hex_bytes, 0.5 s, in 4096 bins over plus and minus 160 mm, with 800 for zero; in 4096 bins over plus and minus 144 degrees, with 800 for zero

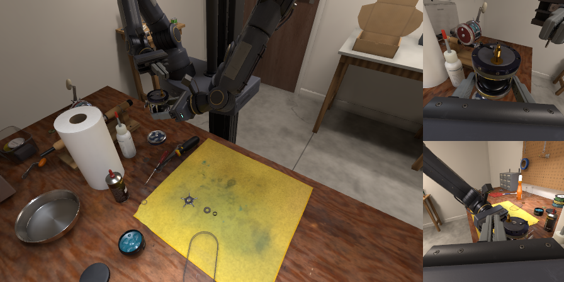R -157 373 711, 56 10 -82, -82 -1 -57, 3. L -172 468 649, -90 34 26, 27 0 96, 69. Base. Camera 594, 0 69 73, 100 0 0

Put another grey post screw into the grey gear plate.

7EB7FF82B800800800F3380080080080080080075B800800800
